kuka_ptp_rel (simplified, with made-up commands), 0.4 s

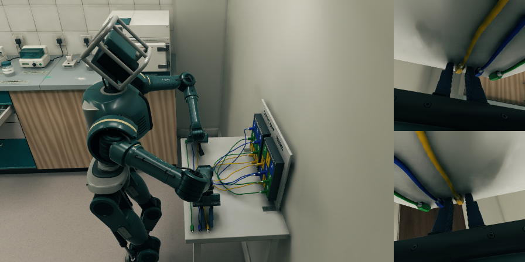R joints 80 34 -121 104 -119 102 -11, 381 -295 16, 1 -71 -71, 100 1 0, 21. L joints 81 30 -123 105 -118 102 -8, 380 275 16, 5 71 -70, -100 5 -1, 21. Torso joints 450. Base. Camera 272 -1084 1016, 6 82 -56, 100 -7 1

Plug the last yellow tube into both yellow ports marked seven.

R: PTP_REL {A1 0.04, A2 -0.02, A3 0.08, A4 -0.19, A5 0.21, A6 0.02, A7 -0.21}
R: GRIP(0.3)
L: PTP_REL {A1 0.03, A2 0.22, A3 0.05, A4 0.06, A5 -0.04, A6 -0.25, A7 -0.08}
L: GRIP(0.2)
